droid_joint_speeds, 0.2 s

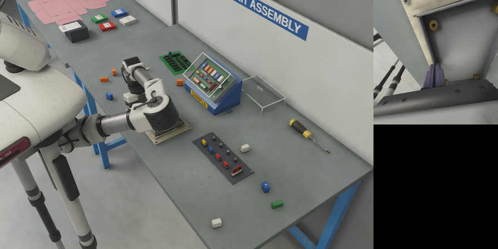R joints 65 110 -86 131 -73 95 -6, 572 -35 40, -11 -24 -97, 94 -33 -2, 2. Torso joints 554. Base. Camera -196 -886 1044, 57 46 -68, 62 -78 -1

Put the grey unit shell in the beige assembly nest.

[-0.02, -0.02, -0.05, 0.01, -0.04, -0.03, 0.02, 1.00, 0.000, 0.000, 0.000, 0.00]
